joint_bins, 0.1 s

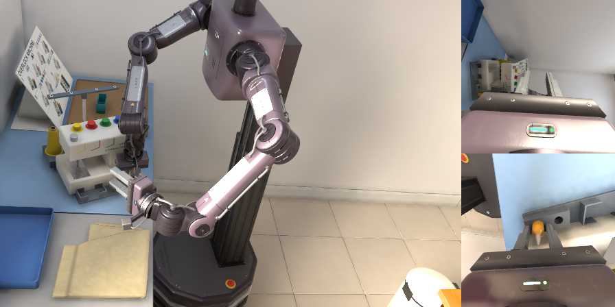R joints 66 -11 -118 60 -68 -13 -109, 383 42 54, 1 -17 -98, 100 9 0, 34. L joints 69 85 -119 82 56 56 8, 486 395 379, 56 -83 0, 0 -1 100, 32. Torso joints 874. Base. Camera 627 1388 1282, -33 -72 -61, -94 28 18

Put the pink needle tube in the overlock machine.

131 130 130 134 125 128 131 79 128 128 128 128 128 128 128 75 128 128 128 128
